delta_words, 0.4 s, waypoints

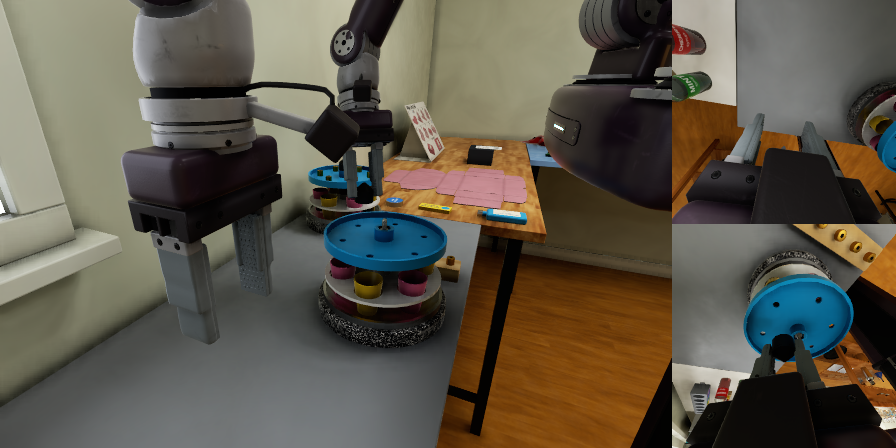R 46 162 545, 6 94 -33, 98 0 18, 31. L -85 159 232, 0 100 0, 43 0 90, 55. Base. Camera 370, 0 38 93, 100 1 0

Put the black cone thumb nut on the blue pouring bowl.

R right 31 down 14 near 27 ccw 9 close 31 L right 0 B500500500
